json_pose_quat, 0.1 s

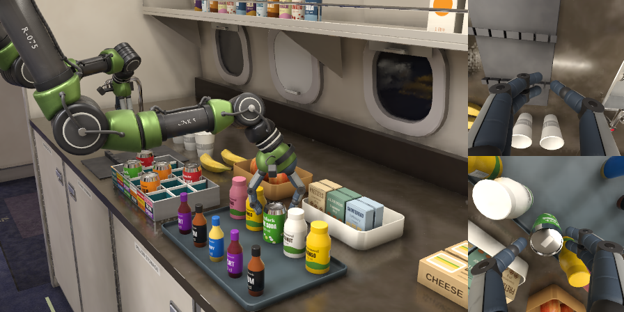R 574 -427 90, 0 0 -100, -69 72 0, 59, tips 0 -38 146, 12 38 147, -12 37 147. L 637 373 127, 0 0 -100, 16 99 0, 12, tips 0 15 145, 12 -14 147, -12 -14 146. Base. Camera -192 -1174 579, 62 72 -32, 76 -65 -1
{"right": {"position": [0.574, -0.427, 0.090], "rotation": [0.002, 0.373, -0.928, 0.000], "gripper": 0.059, "thumb": [0.000, -0.038, 0.146], "index": [0.012, 0.038, 0.147], "middle": [-0.012, 0.037, 0.147]}, "left": {"position": [0.637, 0.373, 0.127], "rotation": [0.001, -0.081, -0.997, -0.001], "gripper": 0.012, "thumb": [0.000, 0.015, 0.145], "index": [0.012, -0.014, 0.147], "middle": [-0.012, -0.014, 0.146]}, "base": [0.000, 0.000, 0.000]}

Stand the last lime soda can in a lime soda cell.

{"right": {"position": [0.574, -0.427, 0.078], "rotation": [0.001, 0.373, -0.928, 0.001]}, "left": {"position": [0.636, 0.373, 0.127], "index": [0.012, -0.014, 0.146]}}
